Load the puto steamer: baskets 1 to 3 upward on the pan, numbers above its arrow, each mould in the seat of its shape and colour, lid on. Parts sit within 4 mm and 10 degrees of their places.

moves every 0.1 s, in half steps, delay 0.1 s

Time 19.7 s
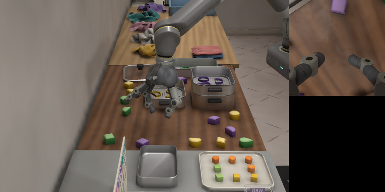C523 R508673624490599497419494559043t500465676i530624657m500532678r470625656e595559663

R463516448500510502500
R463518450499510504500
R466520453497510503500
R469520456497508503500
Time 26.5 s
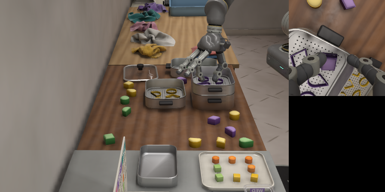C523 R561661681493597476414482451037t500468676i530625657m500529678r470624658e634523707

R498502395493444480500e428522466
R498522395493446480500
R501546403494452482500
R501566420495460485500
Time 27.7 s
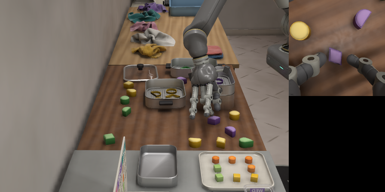C523 R562682651525594476449492414037t500468676i530625657m500529678r470622659e600540693

R502512500
R502526500498498500500t500501500m500498500r500502498
R502532500t500502500m500499500r500503497
R500532500t500505500m500495500r500502498
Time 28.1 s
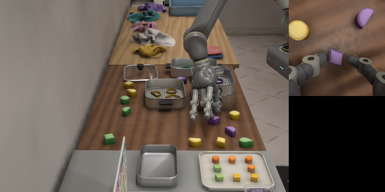C523 R562687651526594476449492414036t500469676i530625657m500528678r470622660e597543693

R500524498t500505500m500494500r500503497
R500514500500500500500t500505500m500494500
Rt500505500m500494500
Rt500501500m500497499
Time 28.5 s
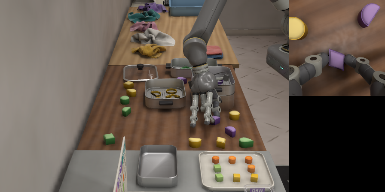C523 R562691651526594476450492414026t500474676i530625657m500523679r470621660e594545693

Rt500503498i500498502m500493497r500501499
Rt500504498i500494505m500492497r500497502
R500498500t500505499i500492507r500496504
R500480500i500493506r500497503
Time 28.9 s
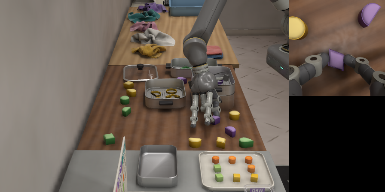C523 R562690651526594476450492414025t500474676i530619662m500522678r470616665e595544693

R501456502500498500500i500494505r500498501
R505426514500488500500
R508404529500474500500
R513404548500456498500
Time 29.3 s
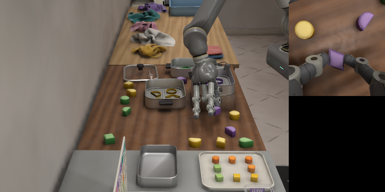C523 R563672656528594480463491408025t500474676i530614666m500522678r470609670e604537696

R519414566500440498500
R521434577502432499500
R522452581502428499500
R524468582502426499500
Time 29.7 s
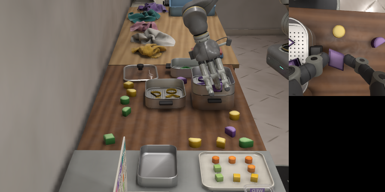C523 R568660671534594494507492401025t500474676i530614666m500522678r470608670e614531702

R524482582502426499500t500505498r500505497
R526496580502428499500
R524510580502430499500
R522532573502436499500
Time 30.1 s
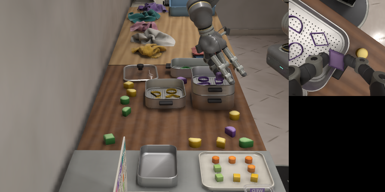C523 R573659689531594513558492419025t500474676i530614666m500522678r470612667e620528705

R519548560502446499500
R510546535502466499500
R505536514502486499500
R501518502500496500500
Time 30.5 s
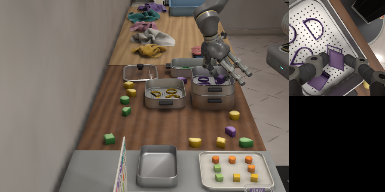C523 R575668698528593522577492437025t500474676i530614666m500522678r470613667e617529705

R500506500
hold
hold
R502508500
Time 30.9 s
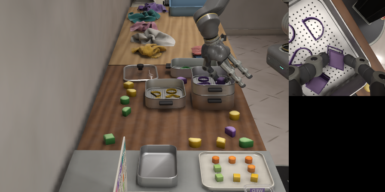C523 R575669698527594522578492438025t500474676i530614666m500522678r470613667e617529705

R503516503t500504499m500494499
R501520502500498500500i500502499m500495499r500501499
R500518500i500503498r500502498e490506489
R500512500t500503499
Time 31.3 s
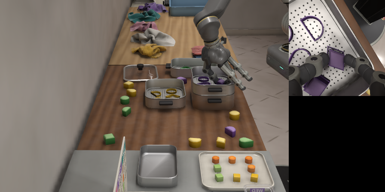C523 R576673698527594522578492438025t500474676i530614666m500523679r470613666e614530704

R500508500t500502499m500496499r500501499
R500506502t500501500i500499500m500499500r500499501
R500504500t500499500i500498501m500501500
Rt500498500i500499501m500502500
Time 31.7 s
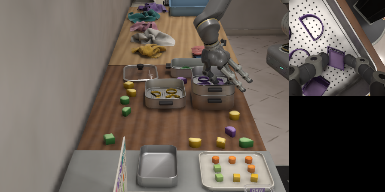C523 R576674698527594522578492438027t500473676i530614666m500524679r470614666e613531704

Rt500497500m500503500
hold
Rt500499500i500502499m500503500r500503498
R500496500i500506495m500501500r500507494
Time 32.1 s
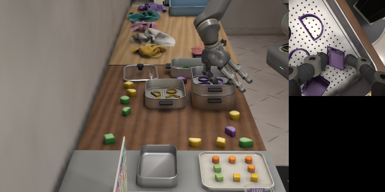C523 R576674698527594522578492438033t500471676i530615665m500527679r470616665e613531704

R500480498i500506495m500500499r500508493
R500458490500502502500r500505496
R499440461495508503500i500505496r500507494
R498436430492512506500t500497500i500505496m500504500r500508493
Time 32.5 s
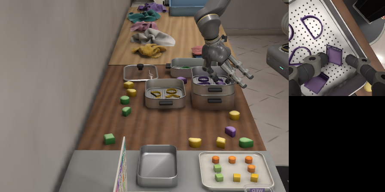C523 R576666694526594520577492436032t500471676i530619662m500526678r470619662e620528704

R498458405490516508500t500490500i500505496m500511500r500505496
R498484388489520510500i500504497r500504496
R497506382489520512500r500502498
R497520382487520511500
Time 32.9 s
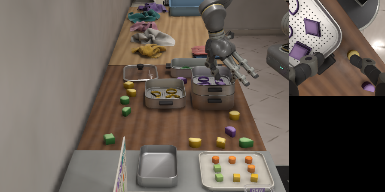C523 R575661671520597510568493427051t500462676i530624658m500536678r470624657e624527701

R497530384487520511500
R496538386487518513500
R498546388488518514500
R499550393489518512500
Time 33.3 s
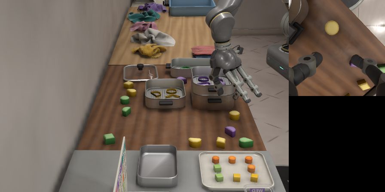C523 R574669645512599500557493418053t500461676i530624658m500537678r470625657e617531693

R499556403491516512500
R499558419491514512500
R500546447494508509500
R500534475495504505500
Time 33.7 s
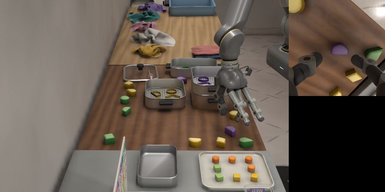C523 R574680627505600495549493413053t500461676i530624658m500537678r470625657e611537682

R498518491
R500506500
R500500500500500500500
hold
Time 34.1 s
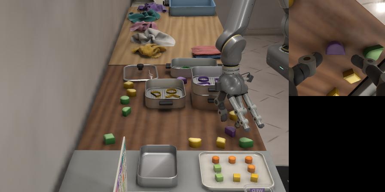C523 R574682626504600493548492413053t500461676i530624658m500537678r470625657e610538681

hold
R500514502
R500528502t500501500
R500534500t500504499i500499500m500495499r500497502
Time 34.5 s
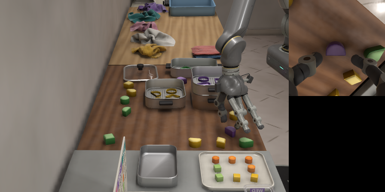C523 R574685626504600493548492413053t500461676i530624658m500537678r470625657e608539680

R500532500t500504500i500501499m500497500r500499500
R500524500t500505500m500490500r500501499
R500514500t500505500m500496500
Rt500505500m500495500
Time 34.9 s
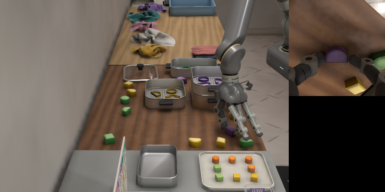C523 R574691626504600493548492413041t500466676i530622659m500531678r470625656e605542678

R500500502t500502500m500498500r500499501
Rt500503499i500499501m500493498r500495505
Ri500496504r500493506
R500498500t500504499i500494505m500492498r500493506
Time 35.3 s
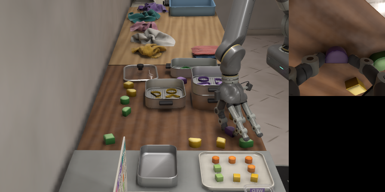C523 R574691626504600493548492413040t500467676i530621661m500530678r470621660e605542678

R500480502i500494505m500493499r500492506
R500458508500502500500i500495504r500492506
R502434535500506500500r500492505
R501420564500510500500r500494504
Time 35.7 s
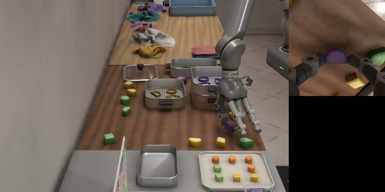C523 R574682630503600493546492412040t500467676i530614666m500530678r470612667e611537683

R502422587500514500500r500495503
R502434601500518498500r500495503
R501444607500518498500
R501450609500518498500
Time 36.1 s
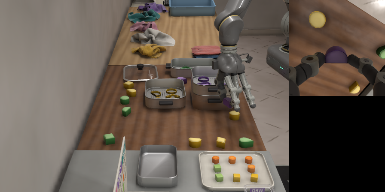C523 R574667651502600492535492407040t500467676i530614666m500530678r470606671e626526698

R502456612502520499500
R503462616502520499500
R503468618502520499500
R503472618502520499500
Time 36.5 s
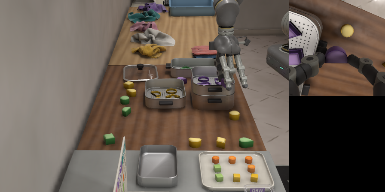C523 R574658676501600492521491403040t500467676i530614666m500530678r470605671e642522707

R502480620502520499500
R502490622502520499500
R500506621502520499500
R501520615502520499500
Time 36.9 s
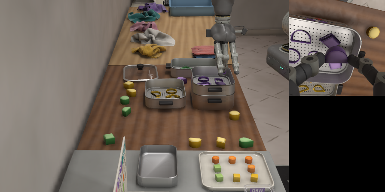C523 R575656706500600491504491400040t500467676i530614666m500530678r470605671e649521711

R502544595502518499500
R502560570502512500500
R498554541502506500500
R500538516
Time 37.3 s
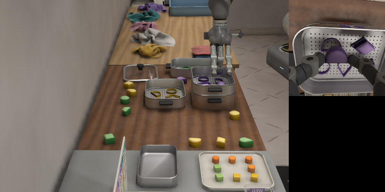C523 R575666719500600491496491400040t500467676i530614666m500530678r470605671e639523713

R501520504
hold
R500500500
hold
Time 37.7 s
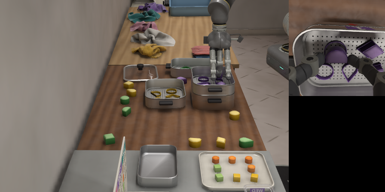C523 R575669719500600492496492400040t500467676i530614666m500530678r470605671e636523714

R500502500
R500510500t500504499m500495499r500501499
R500516500502500500500t500503499i500501499m500496499r500503498
R500518500i500502498r500505497
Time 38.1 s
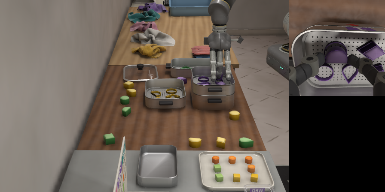C523 R575672719500600493496493400040t500467676i530614666m500530678r470606670e634523714

R500518498i500503497m500496499r500505497
R500514500i500501499r500505497
R500508500t500502500i500499501m500497500r500503498
R500504500t500501500i500499501m500499500r500499500
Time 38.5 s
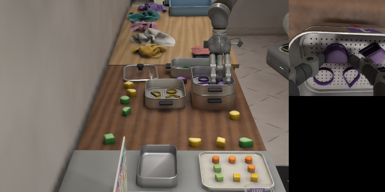C523 R575674719500600493496493400040t500466676i530615665m500530678r470611667e631524714

R500504500t500499500m500501500r500497502
Rt500498500m500502500
Rt500497500m500503500
hold
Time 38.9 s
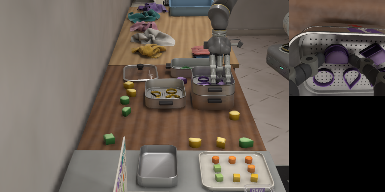C523 R575675719500600493496493400044t500465676i530614665m500532679r470609669e631524714

Rt500499500i500504497r500506496
R500496500i500507495r500511492
R500478502500502498500i500508494r500512491
R494456509499506498500t500501500i500506494m500498499r500511491
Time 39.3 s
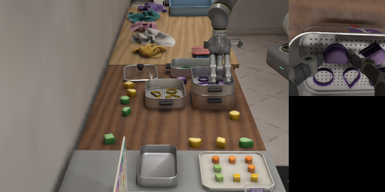C523 R575671719500600493495493400047t500464676i530621660m500534679r470620661e633524714

R475438529498522493500t500502500m500499500
R452432552495540488500m500499500
R431456574492554484500
R419490588488564481500
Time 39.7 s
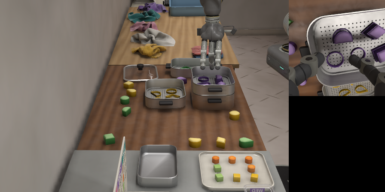C523 R563660732506599487462490408044t500465676i530624657m500532678r470625657e631524716

R416518593486568482500e378544537
R418536593485568484500e380556545
R423548589484566488500e391566558
R429558584483562492500e406570566
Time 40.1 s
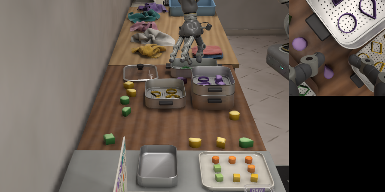C523 R548666749508596473424488436044t500465676i530624657m500532678r470625657e605536727

R442566572484552496500e423568562
R454570555488542499500
R474558531494524501500
R492540508
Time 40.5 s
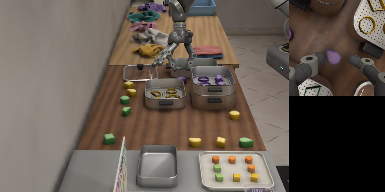C523 R537680762501593462408486464044t500465676i530624657m500532678r470625657e591550738

R500520500
R500508498501500502500
hold
hold
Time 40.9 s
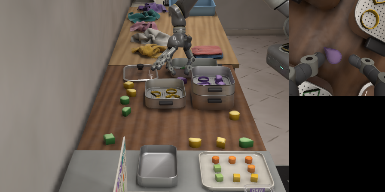C523 R537683762500593463408485464044t500465676i530624657m500532678r470625657e591551739

hold
hold
R502512500
R502526500t500501500m500499500
